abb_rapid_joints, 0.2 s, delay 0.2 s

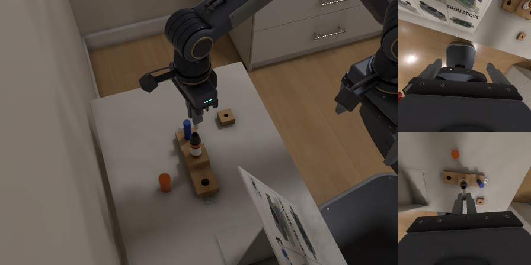R joints 8 36 7 70 -25 74 4, 559 -302 184, 0 0 -100, 0 -100 0, 9. L joints -48 28 -3 81 -13 86 48, 376 -38 317, 0 0 -100, 0 -100 0, 110. Torso joints 494. Camera 815 228 951, -26 -52 -82, -87 49 -3
T_ROB_R: MoveAbsJ [8.3,35.9,6.7,70.3,-24.9,74.3,3.7], vmax, fine, tool0;
T_ROB_R: g_MoveTo 8.7;
T_ROB_L: MoveAbsJ [-48.2,27.9,-3.0,81.3,-12.6,85.5,48.0], vmax, fine, tool0;
T_ROB_L: g_MoveTo 110.0;
Set_torso [493.8];

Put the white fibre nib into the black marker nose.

T_ROB_R: MoveAbsJ [8.1,37.4,6.5,69.8,-25.1,73.2,4.1], vmax, fine, tool0;
T_ROB_R: g_MoveTo 6.1;
